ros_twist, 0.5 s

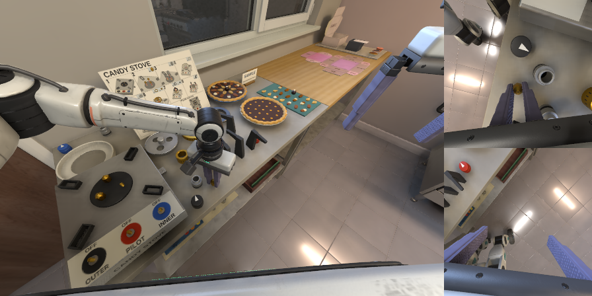R 361 -370 282, 0 0 -100, -34 -94 0, 128. L 401 7 22, 1 0 -100, 48 88 0, 18. Base. Camera 148 -5 494, 65 -5 -76, -7 -100 0

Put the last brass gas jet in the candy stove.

right_twist: {linear: {x: 0.000, y: 0.000, z: 0.000}, angular: {x: 0.00, y: 0.00, z: 0.00}}
right_gripper: {position: 0.128}
left_twist: {linear: {x: -0.006, y: 0.103, z: 0.141}, angular: {x: -0.01, y: 0.00, z: 1.20}}
left_gripper: {position: 0.000}
cmd_vel: {linear: {x: 0.000, y: 0.000}, angular: {z: 0.000}}
